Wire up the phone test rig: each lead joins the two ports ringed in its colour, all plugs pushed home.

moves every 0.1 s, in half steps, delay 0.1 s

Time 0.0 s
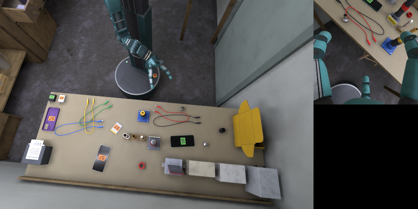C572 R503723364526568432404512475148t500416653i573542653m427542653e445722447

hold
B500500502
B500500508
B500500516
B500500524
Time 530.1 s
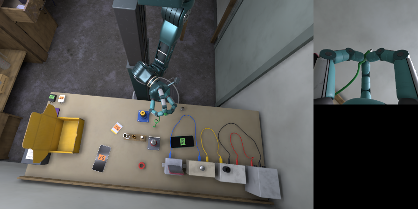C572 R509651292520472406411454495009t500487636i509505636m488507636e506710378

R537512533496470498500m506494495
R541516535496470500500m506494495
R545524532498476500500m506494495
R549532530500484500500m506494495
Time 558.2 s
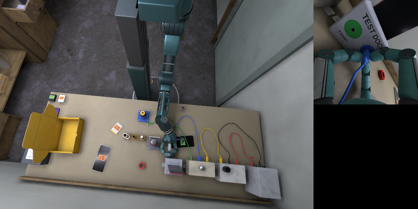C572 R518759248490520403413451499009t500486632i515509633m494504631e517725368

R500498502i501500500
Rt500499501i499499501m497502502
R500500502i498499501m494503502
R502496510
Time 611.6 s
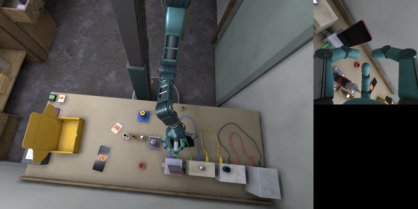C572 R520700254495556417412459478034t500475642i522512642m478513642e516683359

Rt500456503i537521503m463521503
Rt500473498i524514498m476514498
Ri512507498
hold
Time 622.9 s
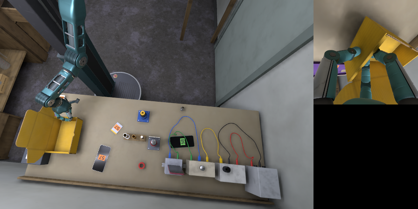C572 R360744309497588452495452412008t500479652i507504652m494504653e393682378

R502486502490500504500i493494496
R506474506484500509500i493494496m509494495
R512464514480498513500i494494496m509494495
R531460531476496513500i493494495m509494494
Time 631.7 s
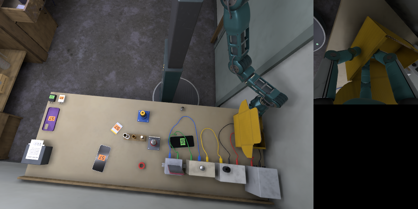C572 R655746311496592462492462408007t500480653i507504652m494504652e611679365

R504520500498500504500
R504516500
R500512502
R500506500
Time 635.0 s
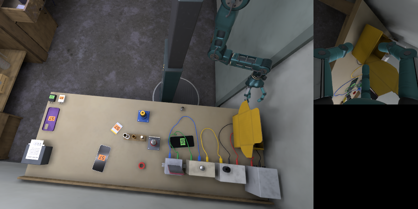C572 R655737338513568428494428431061t500461652i533519652m466519653e590693395

R433508532489474524500
R429508522489476528500
R430506514489476528500
R432504506489478530500
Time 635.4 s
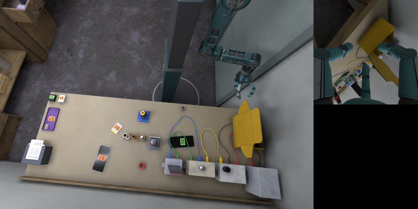C572 R641739344515565425521424439061t500461652i533519652m466519653e577694402

R434502498489480530500
R440498488489482530500
R443494478491482532500
R449490470491484532500
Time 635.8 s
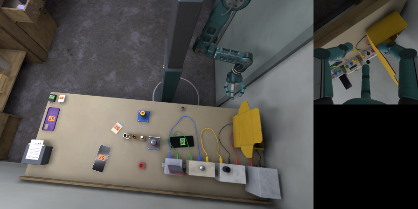C572 R627739343513561422547427450061t500461652i533519652m466519653e568693406

R453486466491484534500
R459486459493484534500
R462484455495484534500
R466482453495484534500
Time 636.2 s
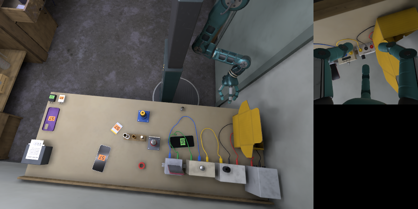C572 R617736334508560420569439461061t500461652i533519652m466519653e568693407

R470482455497484532500
R483488471499490520500
R494496490
hold
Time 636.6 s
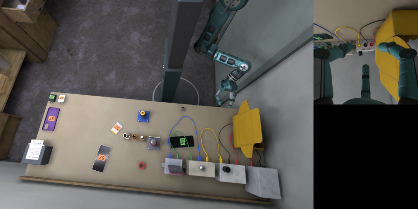C572 R612733327504560420583453469061t500461652i533519652m466519653e571693407

hold
hold
R489492478500492514500
R478482455501484528500
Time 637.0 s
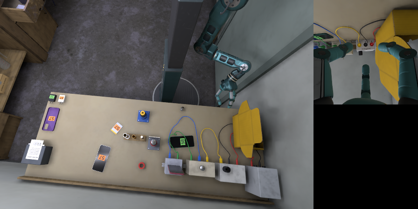C572 R612733327504559420583454470061t500461652i533519652m466519653e571693407

R474478443501482532500
R474478445501482532500
R476478445501480534500
R476478445503480534500
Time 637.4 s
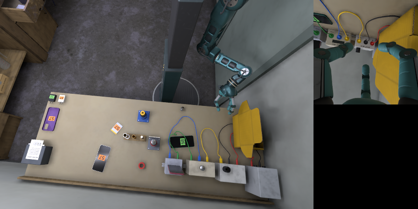C572 R606728315501561421595475482061t500461652i533519652m466519653e575694404

R476476443503480532500
R478476443505480532500
R482476441505478532500
R482476441505478530500
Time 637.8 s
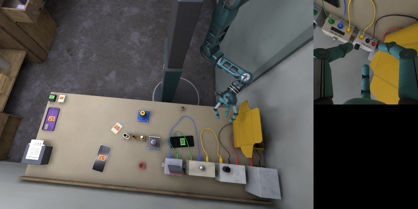C572 R601723302498564423600500497061t500461652i533519652m466519653e580694400

R484476441507478530500
R486474438507478530500
R488474436507478530500
R490474436507478528500
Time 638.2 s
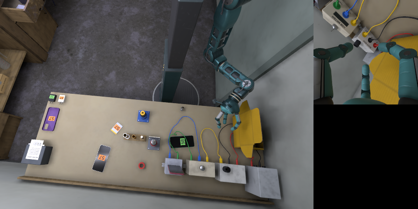C572 R598718289497567426597521515061t500461652i533519652m466519653e584693392

R492474436509476528500
R494474438509474528500
R496474438509474528500
R498474436509474526500
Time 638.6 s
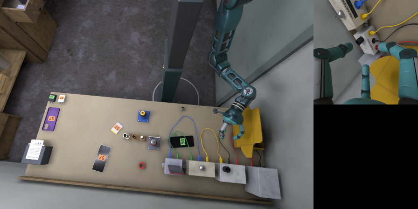C572 R596712275495571430586539534061t500461652i533519652m466519653e587691382

R500472436509474526500
R502472436509474526500
R504472436511474524500
R504472436511472524500
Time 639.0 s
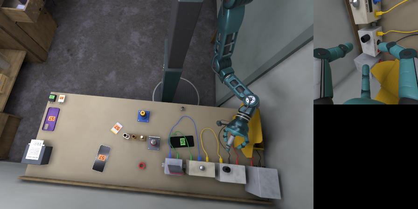C572 R596707261495575434568551552061t500461652i533519652m466519653e590688371

R504472436509472524500
R504474436509472524500
R506472436511472522500
R504472436511472522500
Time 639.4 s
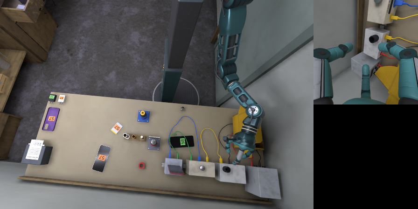C572 R598701247494579439546557568061t500461652i533519652m466519653e591681358

R504472438509470522500
R504474440509472520500
R504478450509476516500
R503482460506480514500
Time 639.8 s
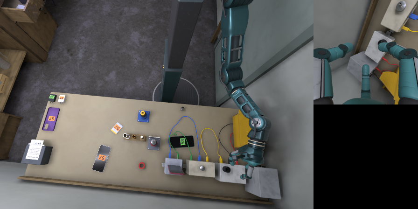C572 R599695234494582444522556580061t500461652i533519652m466519653e592672345

R501488472504486510500
R501490480502490506500
R502494490502494504500
hold
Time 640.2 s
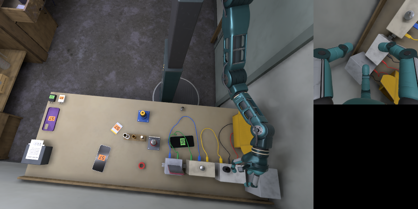C572 R599693228494584446510555583061t500461652i533519652m466519653e592665338

hold
hold
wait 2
R498508500e498508500
R498520500e498522500
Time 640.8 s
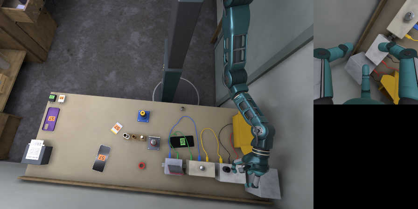C572 R599693228493584446509554583061t500461652i533519652m466519653e592664338

R500534500e500536500
R502544500e500544502
R502554500e500546502
R500552500e500546502
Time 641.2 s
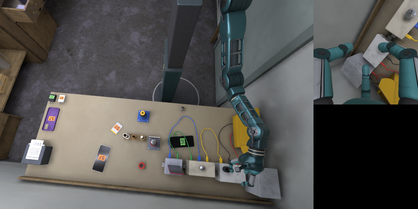C572 R599701228493584446510554583061t500461652i533519652m466519653e592671338

R500548500e498546502
R498546500e500546502
R500546500e500546502
R500544500e500546502
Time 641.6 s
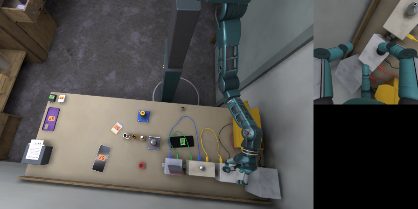C572 R599712228493584446509554583061t500461652i533519652m466519653e592681338

R500544500e500546502
R500542500e500546502
R500542502e500546500
R500534500e500544500
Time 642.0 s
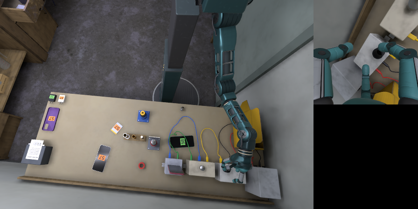C572 R599722228493584446510554583061t500461652i533519652m466519653e592691338

R500522500e500532500
R500508500
hold
hold
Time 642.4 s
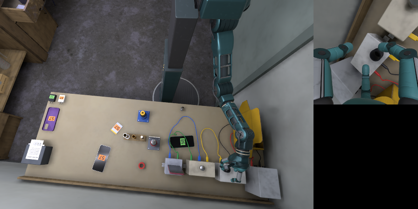C572 R599726228493584446510554583061t500461652i533519652m466519653e592698338

hold
hold
R502510502
R504522502
R504532502500498498500
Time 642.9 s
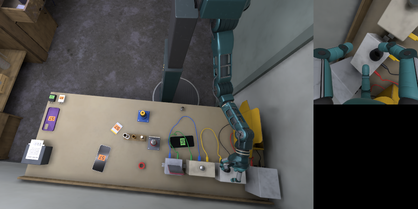C572 R599727228493584446510554583061t500461652i533519652m466519653e592698338

R504538502
R502540502
R502536502
R500530502
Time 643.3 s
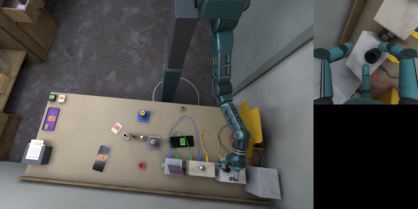C572 R600734228494584446509554583061t500461652i533519652m466519653e591699339

R500524500
R500514500
hold
hold
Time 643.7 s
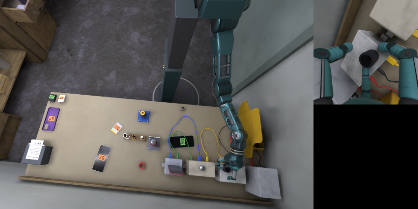C572 R600739228495584446509554583061t500461652i533519652m467519652e591699339

Rt500506500i495497500m505497500
Rt500511500i490494500m509495500
Rt500512500i490494500m510494500
Rt500511500i501501499m510494500
Rt500500499i495497498m501499499
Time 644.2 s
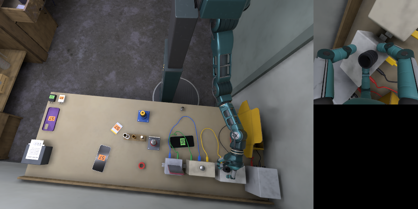C572 R600740229494584446509554584046t500471653i530517654m474515652e591699339

Rt500500498i491495496m503498497
Rt500501498i489493496m503498497
R502498500498500500500
hold
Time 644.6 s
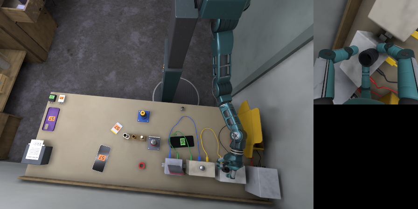C572 R599740229494584446509554584040t500474651i529517653m479512650e591699339

hold
hold
hold
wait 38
R508492498
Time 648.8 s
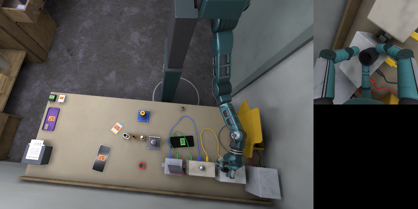C572 R599740229494584446509554583036t500476650i528516652m481511649e591699339

R508486498
R508476498t500502500i489494497m503498500
R500474502t500503499i492496498
R498470500
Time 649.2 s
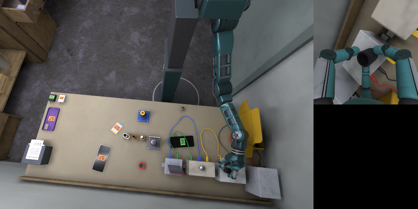C572 R600737228494584446509555583033t500477650i523513651m479512651e592699339

R498474500
R500482500t500501500m506497498
hold
R500498500
